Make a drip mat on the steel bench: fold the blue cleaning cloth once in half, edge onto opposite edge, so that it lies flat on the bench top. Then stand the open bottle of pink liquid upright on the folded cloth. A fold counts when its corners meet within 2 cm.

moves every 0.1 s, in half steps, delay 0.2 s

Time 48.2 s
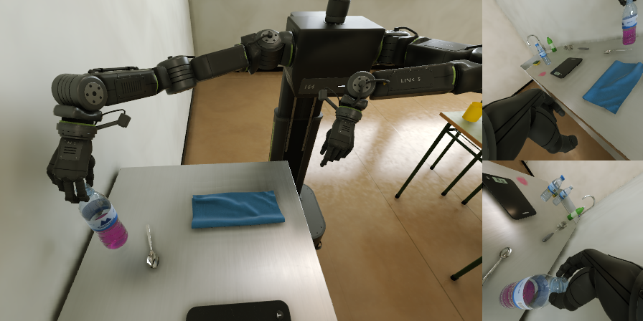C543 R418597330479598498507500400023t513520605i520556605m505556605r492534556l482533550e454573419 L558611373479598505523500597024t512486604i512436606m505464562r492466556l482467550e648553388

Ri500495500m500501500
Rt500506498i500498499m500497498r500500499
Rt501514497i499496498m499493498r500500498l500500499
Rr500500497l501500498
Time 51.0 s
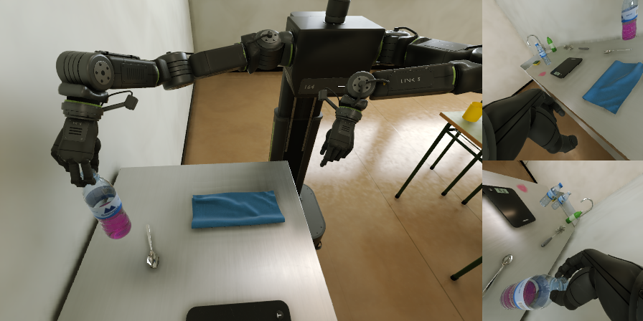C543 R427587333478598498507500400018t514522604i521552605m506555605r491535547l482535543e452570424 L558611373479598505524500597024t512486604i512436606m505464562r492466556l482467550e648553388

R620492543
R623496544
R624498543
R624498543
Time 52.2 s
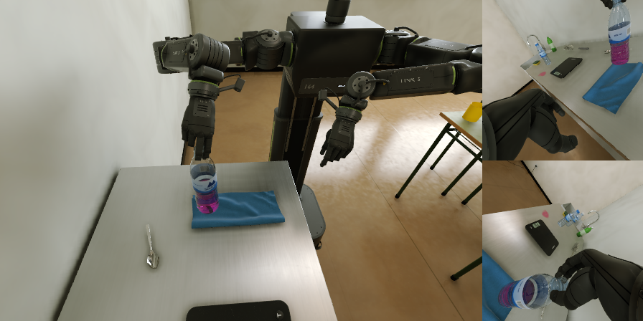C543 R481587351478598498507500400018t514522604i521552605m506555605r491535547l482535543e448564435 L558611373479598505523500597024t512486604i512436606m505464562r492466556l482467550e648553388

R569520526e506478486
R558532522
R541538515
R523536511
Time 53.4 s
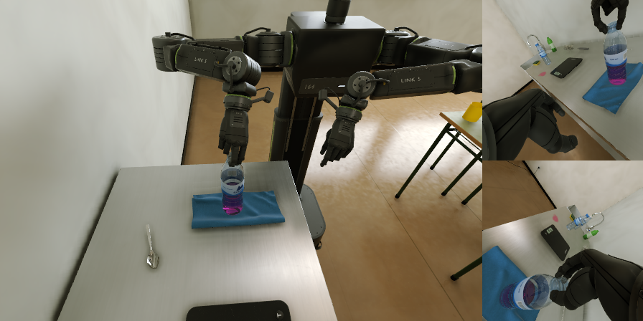C543 R496597356479598498507500400018t513522604i521552605m506555605r491535547l482535543e449561432 L558611373479598505523500597024t512486604i512436606m505464562r492466556l482467550e648553388

Rt500499500i500501500m500501500r500499500
Ri501501500r500499500
Rt500499500i501502500m500502500
Rt500498500i500502500m500502500
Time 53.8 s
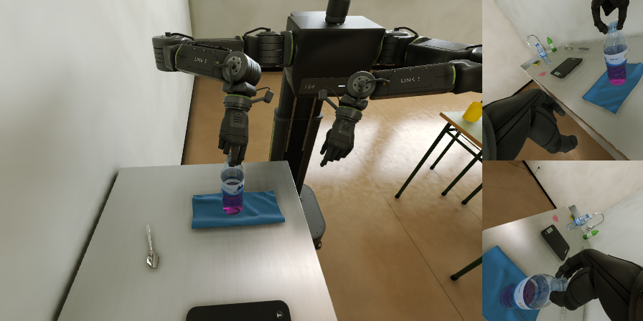C543 R496597356479598498507500400022t513520605i520554605m505556605r491535547l482535543e449561432 L558611373479598505523500597024t512486604i512436606m505464562r492466556l482467550e648553388

Rt500495500i500506500m500506500r500500501l500500501
Rt500490500i500512500m500510500r500499503l500498502
Rt500492500i499511500m500509500l500499502
Ri499508500r500499505l501499504
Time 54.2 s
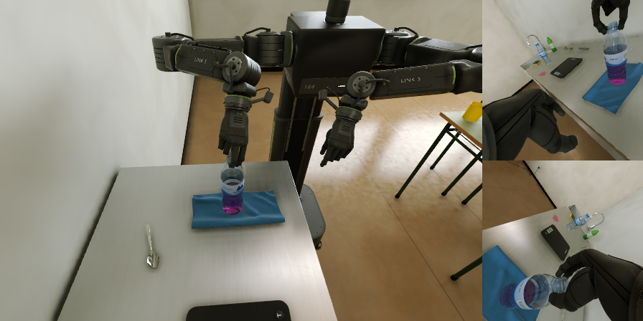C543 R496597356479598498507500400032t513516605i521560605m505562606r491534549l482535544e449561432 L558611373479598505523500597024t512486604i512436606m505464562r492466556l482467550e648553388

Rr500500504l500500503
hold
Rt499499500i500501500m500501500r500500502l500500501
R503492501t499497500i500504500m500504500r500500502l500500501
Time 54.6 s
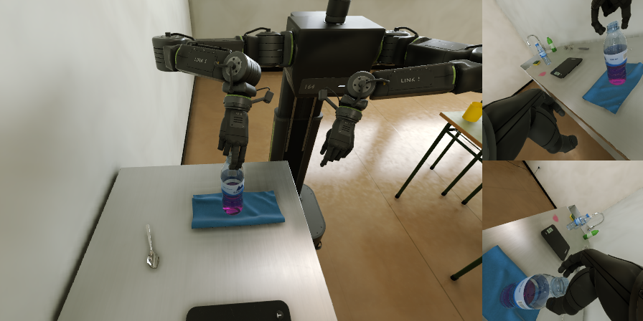C543 R496597356479598498507500400044t513511605i520568605m506568606r491534554l481534548e449561432 L558611373479598505523500597024t512486604i512436606m505464562r492466556l482467550e648553388

R501482502t500499500i500502500m500502500
R502468504t500494500i500506500m500506500l500500501
R499454507t500498500i500501500m500501500e503482501
R496444513t500493500i500506500m500506500e502472508
R490438521t500494500i500506500m500506500e499462521
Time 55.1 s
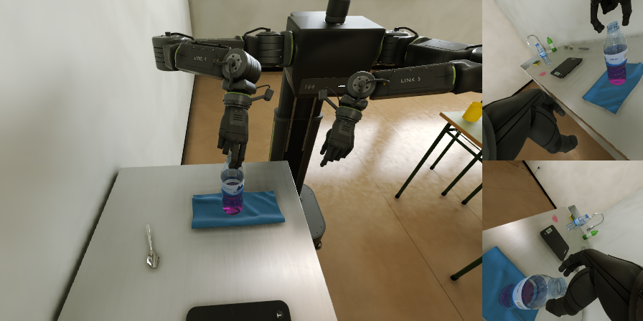C543 R496594356479598498507500400052t513507605i520572605m506572606r491534555l481534549e449560432 L558611373479598505523500597024t512486604i512436606m505464562r492466556l482467550e648553388

R484438526t500494500e496462531
R478440531e497464538
R482454527e498470532
R489472519e499480521
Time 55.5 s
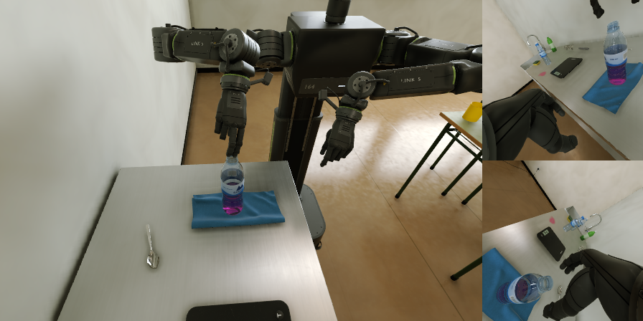C543 R494584360479598498507500400064t513501605i520578605m506578606r491534555l481534549e448554437 L558611373479598505524500597024t512486604i512436606m505464562r492466556l482467550e648553388

R497488508e501488506
hold
hold
hold
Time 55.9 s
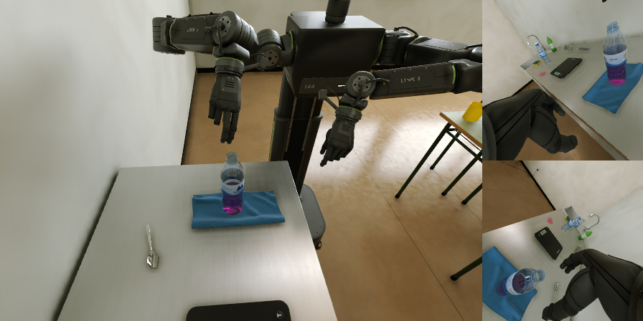C543 R492579362479598498507500400066t512500605i520578605m506578606r491534555l481534549e448552440 L558611373479598505524500597024t512486604i512436606m505464562r492466556l482467550e648553388

hold
hold
hold
hold
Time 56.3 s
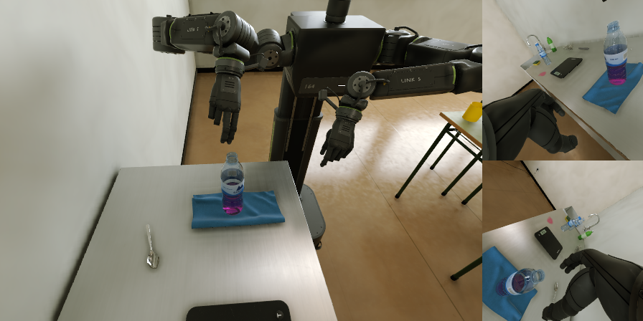C543 R492579362479598498507500400066t512500605i520578605m506578606r491534555l481534549e448552440 L558611373479598505523500597024t512486604i512436606m505464562r492466556l482467550e648553388

hold
hold
hold
hold
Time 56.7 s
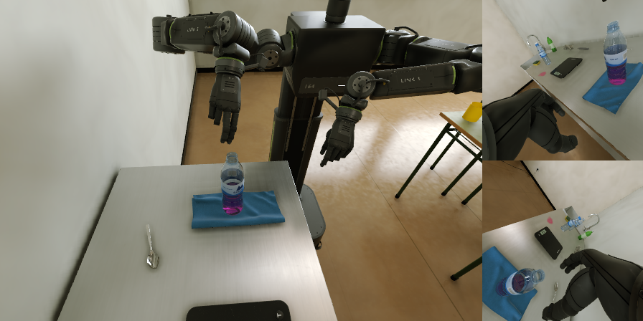C543 R492579362479598498507500400066t512500605i520578605m506578606r491534555l481534549e448552440 L558611373479598505524500597024t512486604i512436606m505464562r492466556l482467550e648553388

done
